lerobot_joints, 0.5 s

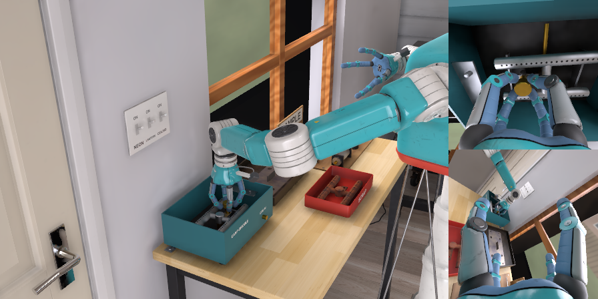R joints 22 26 -26 141 55 -50 83, 341 -11 349, 34 94 -7, 94 -33 9, 126, tips 0 -73 123, 72 0 123, 0 72 123, -72 0 123. L joints 41 66 -50 84 -104 79 167, 466 452 70, 0 0 -100, -80 59 0, 25, tips 0 18 124, 19 0 124, 0 -20 124, -19 0 124. Torso joints 565. Base. Camera -396 1367 824, 62 -66 -42, -74 -67 -4
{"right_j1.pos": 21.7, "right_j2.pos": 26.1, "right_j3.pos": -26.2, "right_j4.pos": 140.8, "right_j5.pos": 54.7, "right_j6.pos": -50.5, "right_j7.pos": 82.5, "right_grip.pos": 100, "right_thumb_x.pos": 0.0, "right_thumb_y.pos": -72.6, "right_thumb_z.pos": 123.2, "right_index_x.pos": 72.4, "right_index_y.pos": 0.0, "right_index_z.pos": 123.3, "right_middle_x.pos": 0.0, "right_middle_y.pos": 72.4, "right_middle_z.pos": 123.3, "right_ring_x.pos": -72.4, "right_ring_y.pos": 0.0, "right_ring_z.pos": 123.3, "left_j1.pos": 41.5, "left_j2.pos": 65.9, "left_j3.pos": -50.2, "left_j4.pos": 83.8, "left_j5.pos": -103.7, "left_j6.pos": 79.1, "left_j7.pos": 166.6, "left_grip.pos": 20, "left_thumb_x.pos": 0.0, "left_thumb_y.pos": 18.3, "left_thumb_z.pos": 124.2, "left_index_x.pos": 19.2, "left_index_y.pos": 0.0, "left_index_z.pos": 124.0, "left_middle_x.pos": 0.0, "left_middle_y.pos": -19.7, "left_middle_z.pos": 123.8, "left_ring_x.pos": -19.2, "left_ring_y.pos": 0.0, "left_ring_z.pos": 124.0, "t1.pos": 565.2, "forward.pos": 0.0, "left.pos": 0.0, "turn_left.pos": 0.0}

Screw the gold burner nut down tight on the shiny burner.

{"right_j1.pos": 21.6, "right_j2.pos": 26.1, "right_j3.pos": -26.1, "right_j4.pos": 141.0, "right_j5.pos": 54.7, "right_j6.pos": -50.5, "right_j7.pos": 82.5, "right_grip.pos": 100, "right_thumb_x.pos": 0.0, "right_thumb_y.pos": -72.5, "right_thumb_z.pos": 123.2, "right_index_x.pos": 72.3, "right_index_y.pos": 0.0, "right_index_z.pos": 123.3, "right_middle_x.pos": 0.0, "right_middle_y.pos": 72.3, "right_middle_z.pos": 123.3, "right_ring_x.pos": -72.3, "right_ring_y.pos": 0.0, "right_ring_z.pos": 123.3, "left_j1.pos": 42.6, "left_j2.pos": 66.6, "left_j3.pos": -52.2, "left_j4.pos": 84.0, "left_j5.pos": -102.7, "left_j6.pos": 78.3, "left_j7.pos": 136.3, "left_grip.pos": 4, "left_thumb_x.pos": 0.0, "left_thumb_y.pos": -18.3, "left_thumb_z.pos": 91.6, "left_index_x.pos": -26.7, "left_index_y.pos": 0.0, "left_index_z.pos": 75.3, "left_middle_x.pos": 0.0, "left_middle_y.pos": 26.2, "left_middle_z.pos": 75.2, "left_ring_x.pos": 26.7, "left_ring_y.pos": 0.0, "left_ring_z.pos": 75.3, "t1.pos": 565.2, "forward.pos": 0.2, "left.pos": 0.0, "turn_left.pos": 0.0}
